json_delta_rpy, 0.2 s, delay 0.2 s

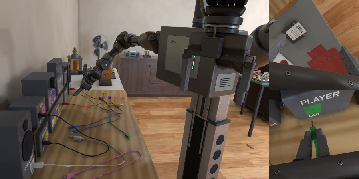R 432 -682 66, 64 -24 -74, -35 -94 0, 11. L 413 397 414, 0 0 -100, -34 94 0, 110. Base. Camera 768 669 534, -49 -82 -29, -86 50 6

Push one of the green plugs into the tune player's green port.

{"right": {"position": {"x": 0.8, "y": -0.8, "z": -0.5}, "grip": 0.00}}
